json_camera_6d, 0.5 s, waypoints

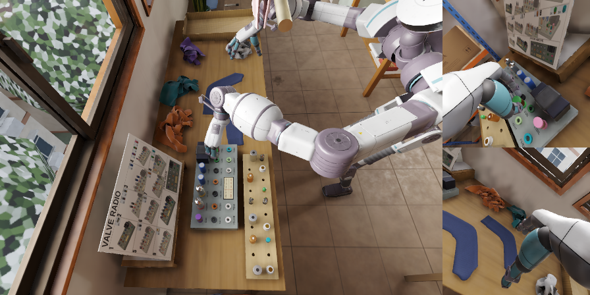R 125 -479 1222, 7 51 86, -100 7 4, 119, tips 21 -14 152, 30 130 154, 6 130 155. L -25 8 1062, 9 50 86, 28 -84 46, 14, tips 22 -41 153, 33 -77 154, 9 -76 154. Base. Camera 1867, -7 -51 -86
{"right": {"position": [0.125, -0.479, 1.222], "rotation": [0.042, 0.860, -0.509, -0.996, 0.074, 0.043], "gripper": 0.119, "thumb": [0.021, -0.014, 0.152], "index": [0.030, 0.130, 0.154], "middle": [0.006, 0.130, 0.155]}, "left": {"position": [-0.025, 0.008, 1.062], "rotation": [-0.955, -0.203, 0.215, 0.283, -0.839, 0.465], "gripper": 0.014, "thumb": [0.022, -0.041, 0.153], "index": [0.033, -0.077, 0.154], "middle": [0.009, -0.076, 0.154]}, "base": [0.000, 0.000, 0.000]}

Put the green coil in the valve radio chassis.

{"right": {"position": [0.125, -0.479, 1.221], "rotation": [0.042, 0.859, -0.510, -0.996, 0.074, 0.042], "gripper": 0.119, "thumb": [0.021, -0.014, 0.152], "index": [0.030, 0.130, 0.154], "middle": [0.006, 0.130, 0.155]}, "left": {"position": [-0.028, 0.011, 1.072], "rotation": [-0.955, -0.211, 0.207, 0.286, -0.837, 0.466], "gripper": 0.000, "thumb": [0.021, -0.048, 0.151], "index": [0.033, -0.075, 0.153], "middle": [0.009, -0.071, 0.153]}, "base": [0.000, 0.000, 0.000]}
